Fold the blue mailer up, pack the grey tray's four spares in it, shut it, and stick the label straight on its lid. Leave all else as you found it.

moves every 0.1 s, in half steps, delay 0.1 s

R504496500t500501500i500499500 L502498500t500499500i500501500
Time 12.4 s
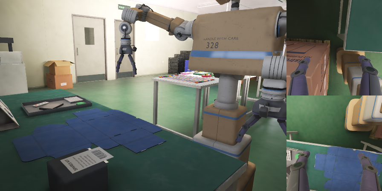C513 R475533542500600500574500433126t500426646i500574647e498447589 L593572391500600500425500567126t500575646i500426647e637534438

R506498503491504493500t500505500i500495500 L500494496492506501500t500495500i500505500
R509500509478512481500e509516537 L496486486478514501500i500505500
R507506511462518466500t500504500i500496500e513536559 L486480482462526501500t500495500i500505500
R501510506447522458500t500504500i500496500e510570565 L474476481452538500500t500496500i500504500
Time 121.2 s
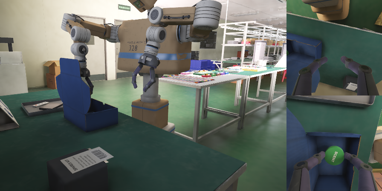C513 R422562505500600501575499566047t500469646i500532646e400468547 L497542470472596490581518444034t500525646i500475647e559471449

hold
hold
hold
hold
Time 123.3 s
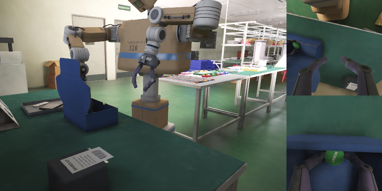C513 R421586505500600499575500567047t500469646i500532646e401484545 L497542470472596490581518444034t500525646i500475647e559471449

R500498502t500511498i500484497
Rt500504499i500495499
R500496502t500499500i500501500
R500490504t500497500i500503500
R502462504t500495500i500504500
R502430504t500482500i500516500
R504408503t500473500i500526500
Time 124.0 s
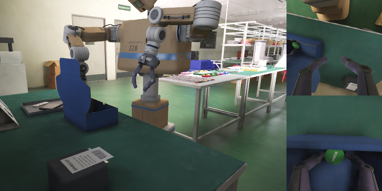C513 R421583505500600499575500567053t500466646i500535647e401483546 L497542470472596490581518444034t500525646i500475647e559471449

R503404510t500478500i500523500e495436511
R508418535500506500500t500487499e481444526
R512442565498514500500t500496500e469460542
R512468595498520498500
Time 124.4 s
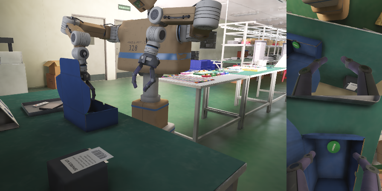C513 R422565508500600499576501565104t500440646i500560647e397470549 L497542470472596490581518444034t500525646i500475647e559471449

R503484612496524497500
R476498606494530497500
R444504589492536497500
R409506565491540495500
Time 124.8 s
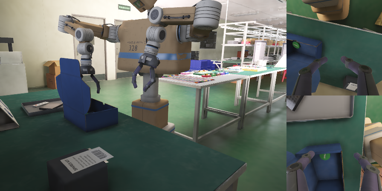C513 R422561527500600494586503552106t500438646i500561647e387468565 L497542470472596490581518444034t500525646i500475647e559471449

R387508550491542495500
R374510543492542497500
R374510541490542497500e489514612
R372510540490542499500
